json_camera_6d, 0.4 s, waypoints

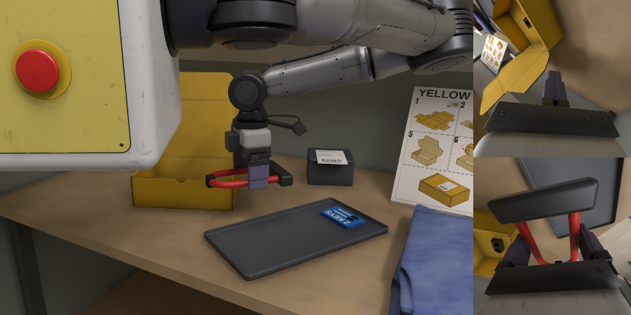R 27 36 818, 1 95 31, 31 29 -90, 82. L -327 -93 1085, 71 69 14, -46 29 84, 0. Base. Camera 417, -1 -95 -31
{"right": {"position": [0.027, 0.036, 0.818], "rotation": [0.950, -0.104, 0.294, 0.311, 0.293, -0.904], "gripper": 0.082}, "left": {"position": [-0.327, -0.093, 1.085], "rotation": [-0.541, 0.659, -0.523, -0.458, 0.292, 0.840], "gripper": 0.000}, "base": [0.000, 0.000, 0.000]}

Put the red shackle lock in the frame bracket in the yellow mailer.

{"right": {"position": [-0.061, 0.005, 0.934], "rotation": [0.999, -0.021, 0.048, 0.052, 0.311, -0.949], "gripper": 0.070}, "left": {"position": [-0.327, -0.093, 1.084], "rotation": [-0.540, 0.658, -0.524, -0.457, 0.293, 0.840], "gripper": 0.000}, "base": [0.000, 0.000, 0.000]}
